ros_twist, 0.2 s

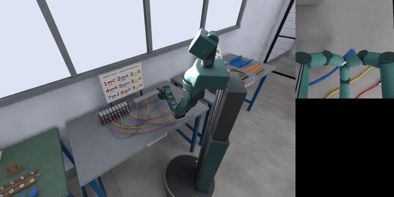R 306 -467 62, -23 -54 -81, -96 -3 29, 7, tips 0 -12 136, 11 6 134, -10 6 136. Base. Camera 143 743 1030, 23 -75 -62, -97 -23 -8

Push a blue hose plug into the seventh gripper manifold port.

twist: {linear: {x: 0.052, y: 0.032, z: 0.030}, angular: {x: 0.00, y: 0.00, z: 0.68}}
gripper: {position: 0.000}
thumb: {thumb_x: 0.000, thumb_y: 0.000, thumb_z: 0.000}
index: {index_x: 0.000, index_y: 0.000, index_z: 0.000}
middle: {middle_x: 0.000, middle_y: 0.000, middle_z: 0.000}
cmd_vel: {linear: {x: 0.000, y: 0.000}, angular: {z: 0.00}}
